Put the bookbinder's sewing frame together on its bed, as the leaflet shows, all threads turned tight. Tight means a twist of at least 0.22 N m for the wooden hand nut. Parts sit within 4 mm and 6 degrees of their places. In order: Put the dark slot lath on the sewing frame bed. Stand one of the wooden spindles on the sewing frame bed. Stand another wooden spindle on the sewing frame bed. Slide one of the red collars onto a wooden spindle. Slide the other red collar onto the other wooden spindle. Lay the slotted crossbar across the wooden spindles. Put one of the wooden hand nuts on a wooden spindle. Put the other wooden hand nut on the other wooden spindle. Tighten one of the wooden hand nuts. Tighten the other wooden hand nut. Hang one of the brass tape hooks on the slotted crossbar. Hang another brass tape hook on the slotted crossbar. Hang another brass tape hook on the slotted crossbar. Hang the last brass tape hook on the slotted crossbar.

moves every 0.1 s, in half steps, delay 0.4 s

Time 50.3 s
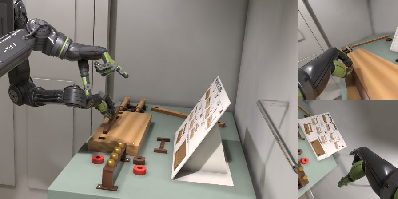C514 R470554512552584485580458542071t515488623i515605624m506543575r490540566l478539560e389548446 L465610624545582535479548415005t515463623i524444626m506442625r490457555l478458551e376594630

hold
L499500499
L500502497499498499500
L500504494
L500504494496500499500
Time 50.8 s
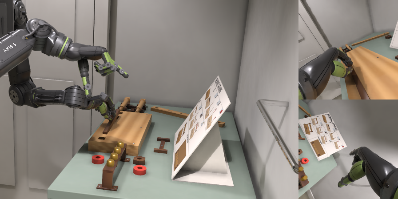C514 R470554512552584485580458542071t515488623i515605624m506543575r490540566l478539560e389548446 L465611623543583535478547414005t515462623i524444625m506441625r490457555l478458551e376594630

L500504497
L499504499494500500500
L500506500494500500500
L500506500494500500500
L500506500493500499500
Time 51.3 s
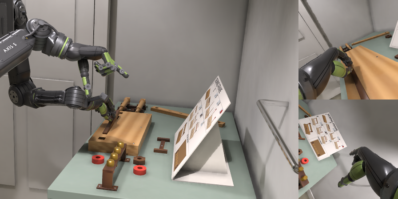C514 R470554512552584485580458542071t515488623i515605624m506543575r490540566l478539560e389548446 L465612622543584533479545413004t515462623i524443625m506441625r490457555l478458551e376594629

L500506500493502499500
L499508501494502500500
L499510501
L500508500499500499500
L499512501
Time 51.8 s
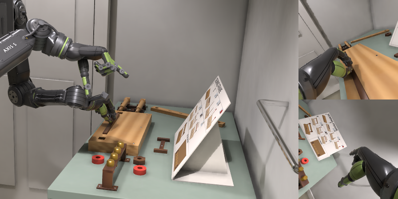C514 R470554512552584485580458542071t515488623i515605624m506543575r490540566l478539560e389548446 L465614623542586528479540411004t515461623i524443625m506441625r490457555l478458551e375594629

hold
L499498501
L500498500t501495499i497509497
L500500500
hold
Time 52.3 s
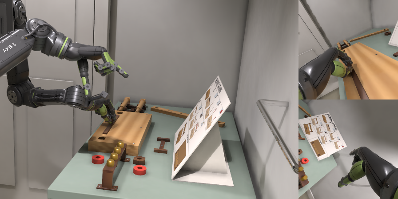C514 R470553511552584485580458542071t515488623i515605624m506543575r490540566l478539560e389548446 L465615623543587526478538410004t515461623i525442625m506440625r490457555l478458551e375594629

hold
hold
hold
L499502499500500500500
L497502500
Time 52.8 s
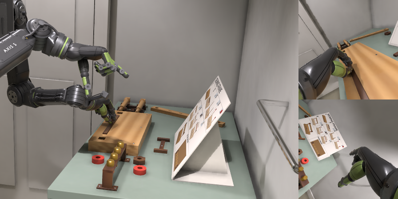C514 R470554512552584485580458542071t515488623i515605624m506543575r490540566l478539560e389548446 L465615623542587526478538410005t515461623i524443626m506441625r490457555l478458551e375595629

L497504500
L497506500
L497508500
L499510501
L499512501
hold
L499512501
hold
L499500501
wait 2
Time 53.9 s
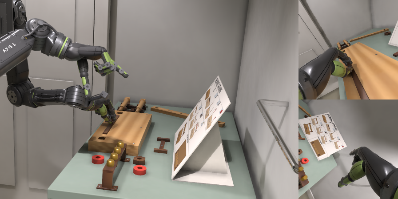C514 R470553511552584485580458542071t515488623i515605624m506543575r490540566l478539560e389548446 L465615623543587526478538410004t515461623i524442626m506440625r490457555l478458551e375595629

hold
hold
hold
L499498501
hold
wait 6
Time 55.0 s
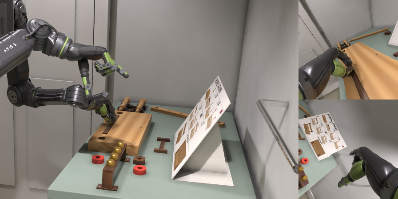C514 R470554512552584485580458542071t515488623i515605624m506543575r490540566l478539560e389548446 L465615623542587526478537410005t515462623i523443626m506441625r490457555l478458551e375595629

L499498501500500500500t501495499i499506498m500507497
Lt500499499i500502499m500502499
Lt500501500i500499500m500499500
Lt500504500i499496500m500497500
Lt500506501i500494500m500495500
Lt500511501i500491500m500492500r500501502l500501501
Lt500508501m501495500r500502506l500501504
Li500497500r500501504l501502507
Lr500501507l501501504
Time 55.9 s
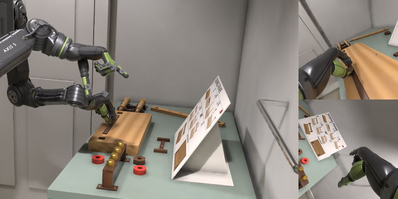C514 R470554512552584485580458542071t515488623i515605624m506543575r490540566l478539560e389548446 L465615623542587526478537410012t515465624i523439626m506437626r490457555l478458551e375595629

Lm500501500
L497498500t500504501m500500499r500501504l500500502
L491488495t499505501r500500502
L484476491t499508500i500496500m500496500
L480462490t500505500
